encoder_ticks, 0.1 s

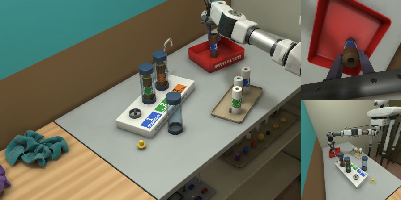R joints -6 100 103 54 74 85 -159, 871 -236 956, 1 -1 -100, 92 39 1, 35. Torso joints 667. Base. Camera -278 1194 1949, 61 -53 -59, -70 -71 -8
1981,3183,3224,2665,2894,3009,236,35,667,0,0,2048

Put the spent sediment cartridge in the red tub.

1981,3182,3225,2666,2894,3008,236,54,667,0,0,2048
